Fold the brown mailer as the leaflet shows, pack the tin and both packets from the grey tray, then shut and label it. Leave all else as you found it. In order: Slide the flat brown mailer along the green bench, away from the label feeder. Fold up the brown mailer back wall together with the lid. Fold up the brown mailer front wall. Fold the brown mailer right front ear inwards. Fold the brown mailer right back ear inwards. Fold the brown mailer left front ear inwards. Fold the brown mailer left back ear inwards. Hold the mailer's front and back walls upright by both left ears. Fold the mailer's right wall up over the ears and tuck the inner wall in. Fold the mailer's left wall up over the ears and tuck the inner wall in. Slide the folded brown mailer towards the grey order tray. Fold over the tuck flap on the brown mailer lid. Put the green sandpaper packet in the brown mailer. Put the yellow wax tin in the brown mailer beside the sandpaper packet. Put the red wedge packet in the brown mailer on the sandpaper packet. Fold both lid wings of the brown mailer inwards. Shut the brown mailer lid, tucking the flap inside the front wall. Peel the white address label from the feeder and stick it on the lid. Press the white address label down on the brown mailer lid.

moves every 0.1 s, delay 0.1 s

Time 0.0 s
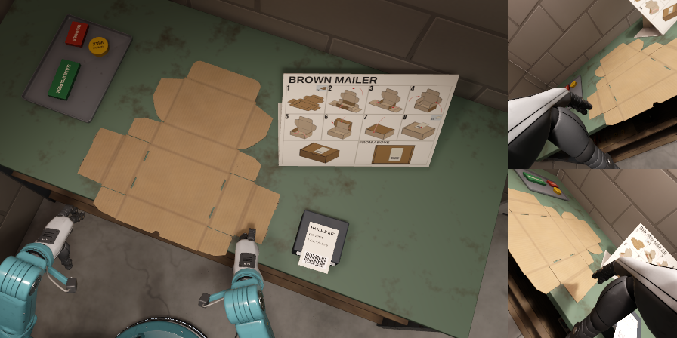C573 R496802285500600500510500600096t515488623i521606624m504606625e516789202 L399788294500600500490500400096t515512623i521394624m504394625e366795236

hold
B501504494
B503514480
B507526463
B510536449
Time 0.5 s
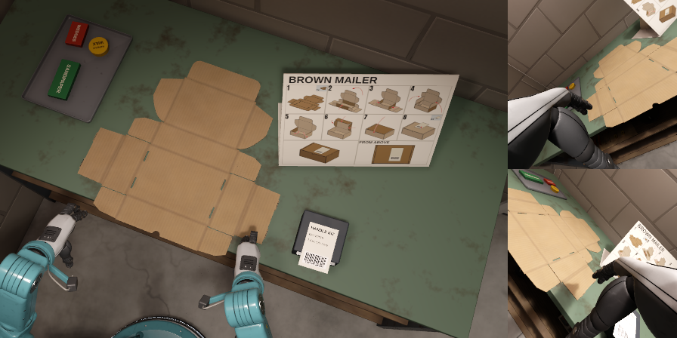C573 R497802283500600500514500599096t515488623i521606624m504606625e514789200 L400788296500600500486500401096t515512623i521394624m504394625e365795238

B512541442
B511540442
B509534450
B506524465
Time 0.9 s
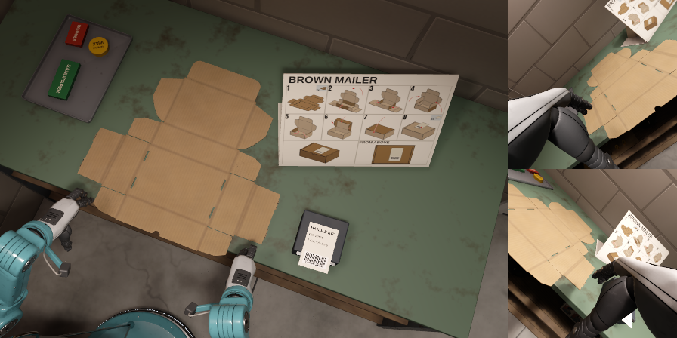C573 R494802276500600500530500595096t515488623i521606624m504606625e498789191 L400788305500600500469500405096t515512623i521394624m504394625e357795253

B503511484
hold
hold
hold
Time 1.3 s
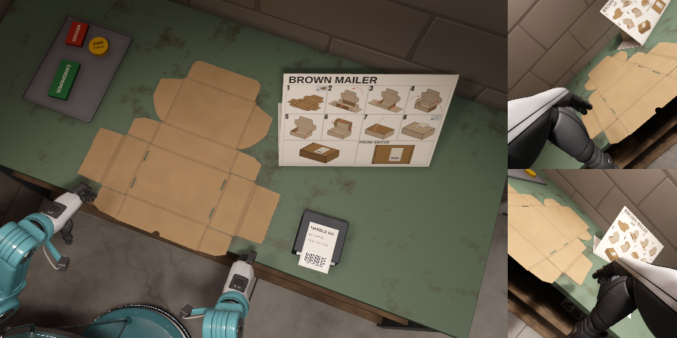C573 R493802274500600500535500594096t515488623i521606624m504606625e491789188 L401788307500600500465500406096t515512623i521394624m504394625e354795259

hold
hold
hold
R502502518499504501500t500501501i500499501m500498500 L501507519499497500500t500499500i500501500m500502500
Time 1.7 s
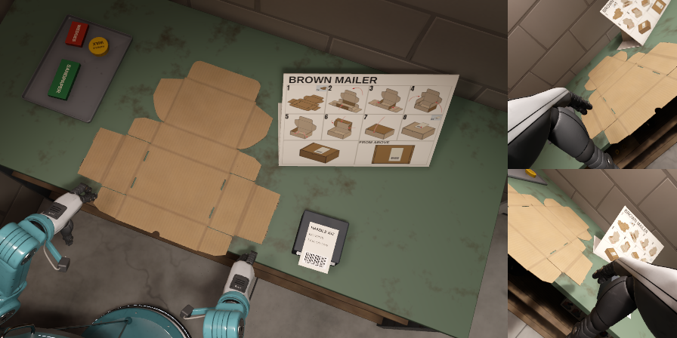C573 R493802274500600500535500594096t515488623i521606624m504606625e491789188 L401788307500600500465500406096t515512623i521394624m504394625e355795259

R504505536498507501500t500505501i500497501 L502514538498493500500t500495501i500503501e497494518
R506506545498509501500t500519504i500488503m500493501 L502517548497491501500t500481504i500512503m500507501e489490531
R506506544498509501500t500505501i500494501m500496500 L502517547497491501500t500495501i500506501m500504500e483487538
R505505543498509502500m500496500 L502516546498492500500t500499500m500505500e481484539
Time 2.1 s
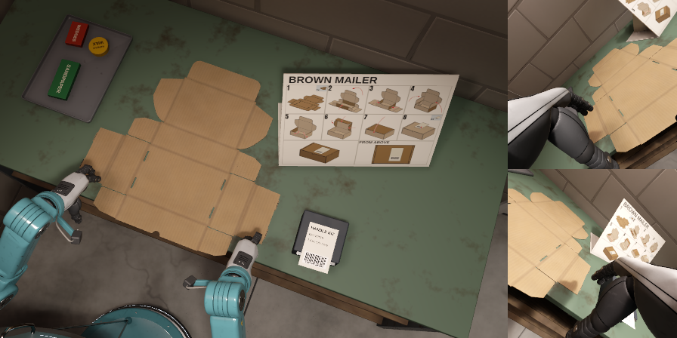C573 R495804288498600497544503590087t515498625i521598626m504602626e490790201 L402794322499600496474496403088t515502625i521401626m504398626e353793266

R505505543498509501500t500501500i500501500m500499500 L501516546498492500500t500498500i500501500m500501500e482481538
R505505544498509501500t501517501i500490501m500495500 L501516547498491500500t500481501i500511501m500506500e485477536
R505506544498509501500t500502500i500497500m500496500 L502517547498491500500t500498500i500503500m500504500e491475533
R506506543498509501500t500498499i500500499m500496500 L502517547498491500500t500502499i500500499m500504500e501478526
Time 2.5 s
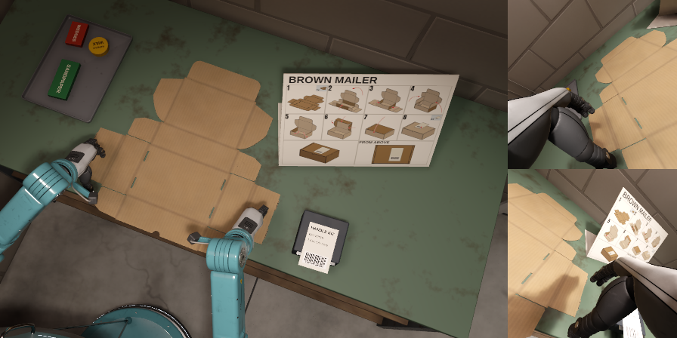C573 R497806306495600494555508583075t515505626i521592627m504598626e487787220 L403800341499600492487492401073t515493626i521409627m504403626e346785282

R506506543499509501500t500495498i500503498m500496499 L502517547498492500500t500506498i500498498m500504499e508478523
R505506544499509501500t500499499i500499499m500496500e497476539 L502517546498492500500i500501499m500505500e509474525
R505505541499508501500t500502500i500497500m500496500e502471536 L501515543498492500500i500501500m500501500e513473522
R504503525499505501500t500507500i500495500m500497500e503479522 L500509528t500490500i500507500m500504500
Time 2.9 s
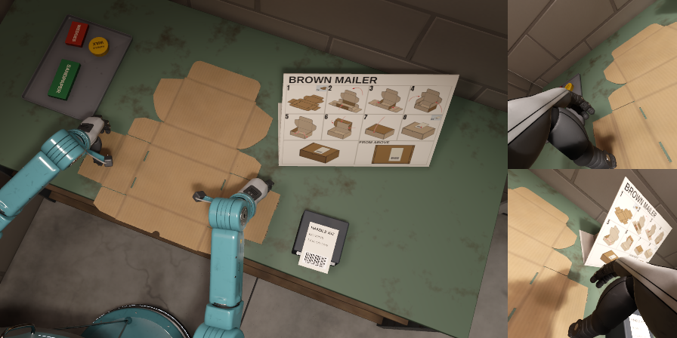C573 R499809324493599491565512575076t515502625i521593625m504593625e484779238 L403808360499599488499488401075t515498624i521408625m504408625e349774293

R502501509t500515500i500490501m500494500 L501503510500498499500t500499500i500501500m500501500
Rt500501500i500499500m500499500 L500500501
Rt500495500 L500500500501500500500
Li500499500
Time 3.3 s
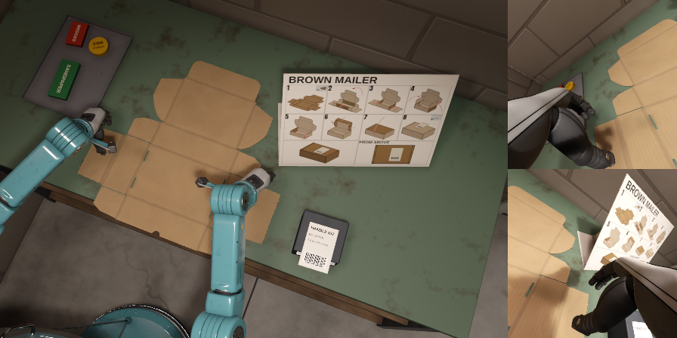C573 R500809328492599491567513573064t515510625i521587626m504589625e484773244 L403809365501599487502487401071t515496624i521410625m504409625e352770296

hold
hold
hold
R500506500e496508501 L500506500e504509497
R500515500e493520502 L500515500e508522495
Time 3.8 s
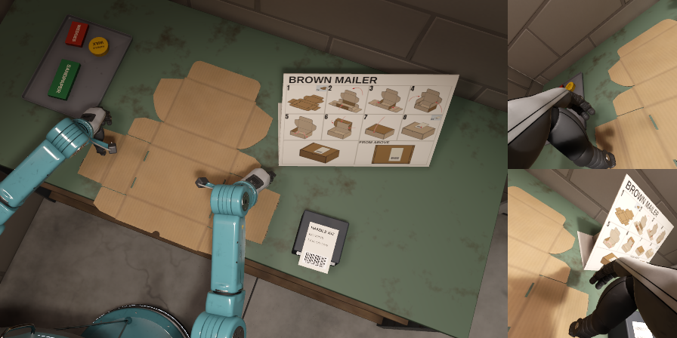C573 R500809328492599491567512573072t515503625i521590626m504590625e484774243 L404809365500599488502488401073t515497624i521409625m504409625e352770296

R500524500e491529502 L500523500e510531494
R501526500e491530502 L500526501e510532494
R500523500e491528503 L500524500e510530494
R500518500e492526503 L500518499e509528495
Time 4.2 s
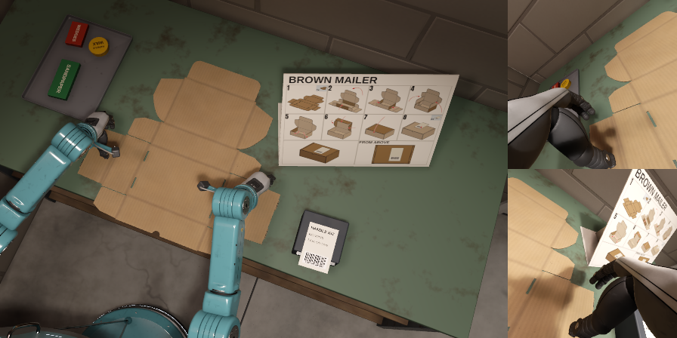C573 R500818329491599491567513573072t515503625i521590626m504590625e481784244 L404818365500599488502488401073t515497624i521409625m504409625e355781293

R499509500e493521504 L500509500e509522497
Re495510503 L500502500e507511497
hold
hold
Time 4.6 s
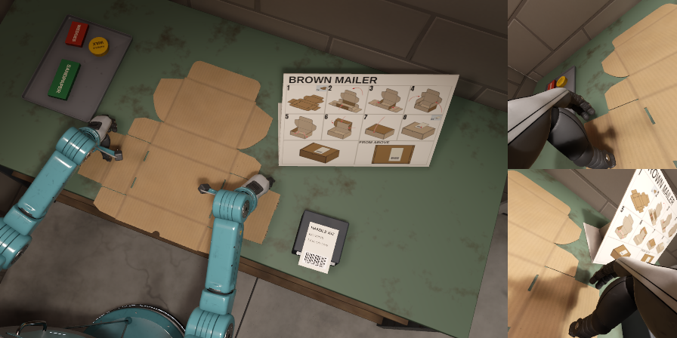C573 R500823329491599491567513573072t515503625i521590626m504590625e478792245 L404823365500599488502488401073t515497624i521409625m504409625e359790292

hold
hold
R503511512e506492506 L504511512e500491509
R506521523e507484514 L506521523e505482515
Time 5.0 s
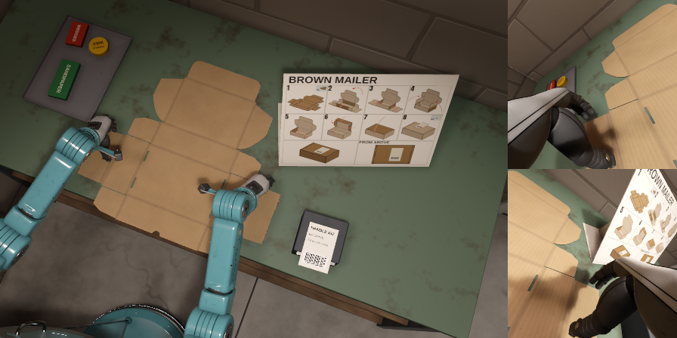C573 R500822329492599491567512573072t515503625i521590626m504590625e478792245 L404822365500599488502488401073t515497624i521409625m504409625e359790291

R507524522 L505523523e508484512
R504520513 L504520513
R502514505 L502515504
R501511501 L500511501
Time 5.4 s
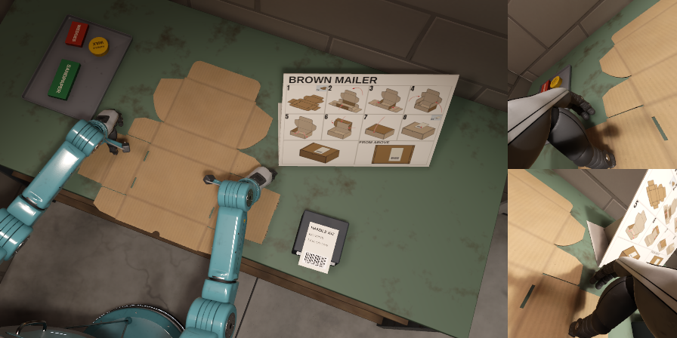C573 R502831336491599490567513573072t515503625i521590626m504590625e479786251 L406831373500599487502487401073t515497624i521409625m504409625e361784296

R500507500 L500506501
hold
hold
R500503500 L500503500
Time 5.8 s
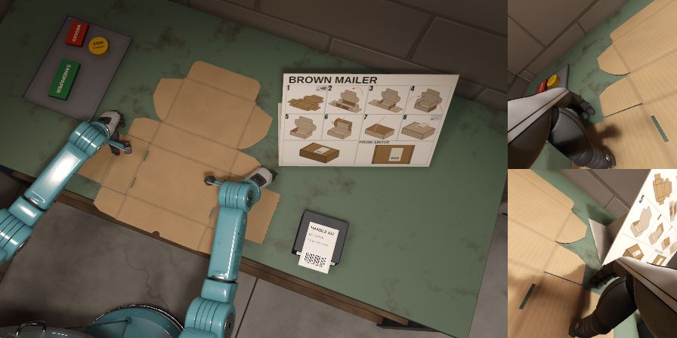C573 R502834336492599491567512573072t515503625i521590626m504590625e479786251 L406834373500599488502488401073t515497624i521409625m504409625e362784296

R500505500 L500505500
Rm500501500
Ri500501500
hold
